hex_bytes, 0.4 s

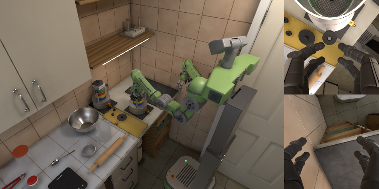R 410 1031 1390, 1 100 0, -76 1 -65, 105, tips 19 -61 146, 18 61 146, -18 61 147, -18 -61 147. L -46 988 1145, 0 100 0, 99 0 -11, 27, tips 18 21 146, 18 -23 146, -18 -23 147, -18 22 146. Base. Camera 1221, 0 63 77, 100 0 0

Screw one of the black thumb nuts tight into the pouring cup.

80A8077FA80080080029A8008008008008008008008008008008008008F681D7FF800800800C3480582A80D800800800800800800800800800802805804
